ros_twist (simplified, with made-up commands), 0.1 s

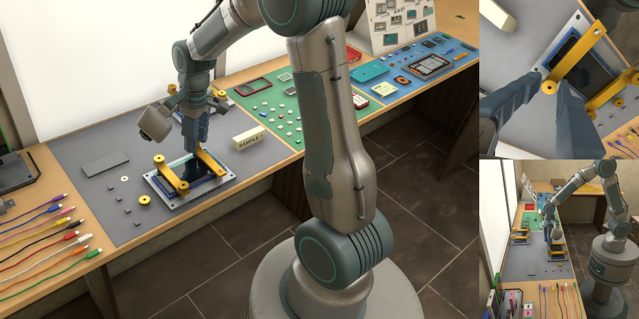R 459 -190 58, 0 6 -100, -2 100 6, 32. Base. Camera 22 474 760, 30 -67 -68, -88 -47 6

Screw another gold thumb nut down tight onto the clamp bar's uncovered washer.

twist: {linear: {x: -0.033, y: -0.017, z: 0.004}, angular: {x: 0.00, y: -0.01, z: 2.23}}
gripper: {position: 0.032}
cmd_vel: {linear: {x: 0.000, y: 0.000}, angular: {z: 0.00}}
